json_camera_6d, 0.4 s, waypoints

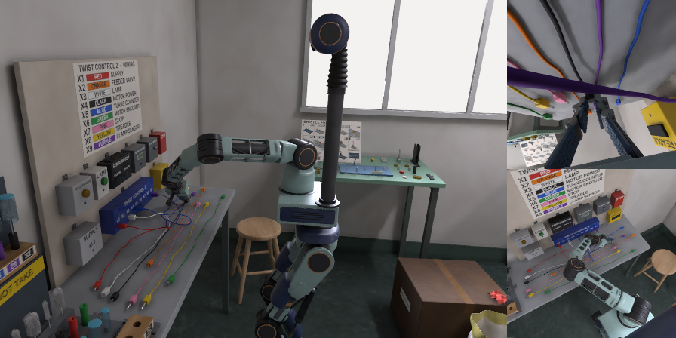R -334 144 1848, 7 38 92, -99 -5 9, 15. Base. Camera 744, 2 -95 -30
{"arm": {"position": [-0.334, 0.144, 1.848], "rotation": [-0.086, 0.922, -0.378, -0.994, -0.054, 0.094], "gripper": 0.015}, "base": [0.000, 0.000, 0.000]}

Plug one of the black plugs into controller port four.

{"arm": {"position": [-0.347, 0.019, 1.747], "rotation": [0.213, 0.918, -0.336, -0.932, 0.087, -0.353], "gripper": 0.000}, "base": [0.000, 0.000, 0.000]}
